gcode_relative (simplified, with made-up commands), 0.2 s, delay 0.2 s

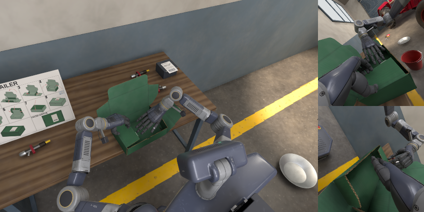R 520 -164 62, 29 6 -95, -17 98 1, 30, tips 56 104 74, 27 144 97, 4 153 102, -17 142 101, -40 122 86. L 547 8 105, 0 -33 -94, 0 94 -33, 43, tips 15 -18 124, 21 -77 125, 4 -76 125, -13 -76 122, -28 -79 109. Base. Camera -49 333 1085, 48 -45 -75, -60 -79 9

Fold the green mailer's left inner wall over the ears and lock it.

T1 G91 G1 X-4.0 Y-0.2 Z10.4 A0.6 B-0.8 C-1.2 S30.0
T2 G91 G1 X0.0 Y0.0 Z0.0 A0.0 B0.0 C0.0 S51.1
T2 M100 (thumb) 0.8 1.0 0.6
